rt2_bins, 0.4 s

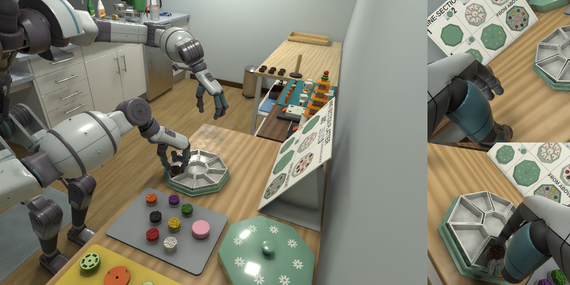R 682 64 56, 1 1 -100, 87 50 1, 17, tips 21 32 153, 23 83 155, 9 54 83. L 677 357 136, -1 0 -100, -98 17 1, 59, tips 21 -18 153, 33 -98 154, 9 -98 154. Base. Camera 1071 -577 647, -31 78 -55, 92 39 5

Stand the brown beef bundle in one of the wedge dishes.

0 128 128 127 128 128 128 223 127 125 129 128 131 129 128 128 128 128 128 128 128 128 128 127 128 128 128 128 128 128 128 128 128 128 128 128
